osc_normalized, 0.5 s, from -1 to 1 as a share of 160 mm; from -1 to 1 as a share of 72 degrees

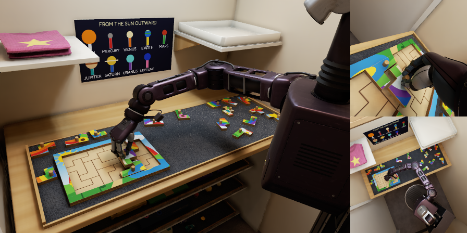R 538 0 53, -1 0 -100, 29 96 0, 6, tips 13 30 105, 20 48 105, 6 49 105, -8 34 52, -18 34 47. Base. Camera 132 523 572, 36 -79 -49, -89 -45 7

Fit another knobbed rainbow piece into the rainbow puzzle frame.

[-0.015, -0.010, -0.062, -0.010, 0.014, 0.007, 1.00, 0.000, 0.000, 0.000, 0.000, 0.000, 0.000, 0.000, 0.000, 0.000, 0.000, 0.000, 0.000, 0.000, 0.000, 0.000, 0.000, 0.000, 0.000]
